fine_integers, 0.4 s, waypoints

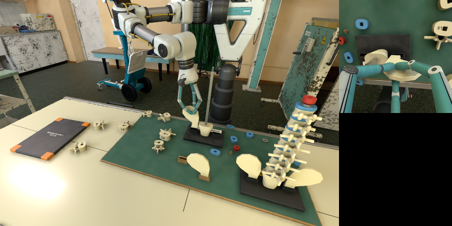R 409 -121 868, -2 18 -98, -53 -83 -14, 5, tips 0 -7 199, 5 2 199, -12 7 200. Base. Camera 1051 3 1253, -80 -30 -52, -34 94 -1
40897,-12096,86770,-28545,8205,1076,487,0,-744,19851,505,151,19880,-1185,705,19977,0,0,0

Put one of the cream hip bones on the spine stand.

40968,-12402,85154,-28505,8226,1461,0,0,-349,19733,-589,140,19572,99,-19,19479,-1,14,0
